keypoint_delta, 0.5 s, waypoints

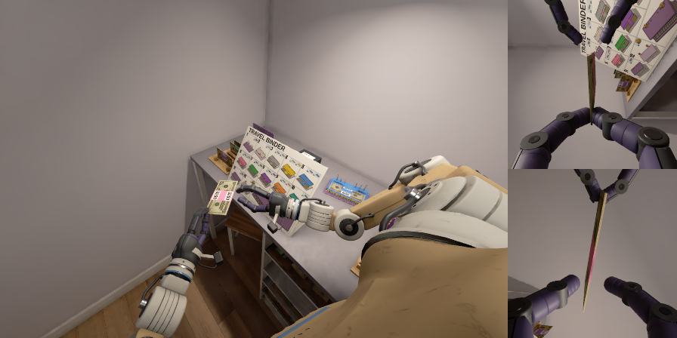R -39 440 408, -93 4 36, -6 -100 -3, 24, tips 0 -21 146, 0 20 146. L -136 442 341, 15 3 99, 6 100 -4, 0, tips 0 5 144, 0 -6 146. Base. Head -40 39. Camera 670, 0 63 78, 100 0 0

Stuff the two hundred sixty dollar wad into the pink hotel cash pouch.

R576442557543609451497617429t500500500i500500500 L500500501t500472481i500541468 B500500500 E501500
